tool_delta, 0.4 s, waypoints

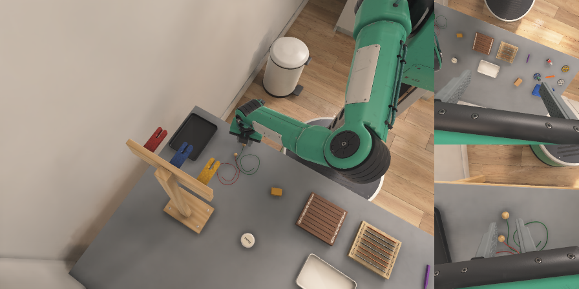R 97 987 432, 0 100 -1, 94 0 -33, 30. L 535 373 163, 0 100 0, 93 0 -38, 110. Camera 1836, 0 92 39, 100 1 0

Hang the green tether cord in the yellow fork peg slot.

R503499535499501501500 L500500500
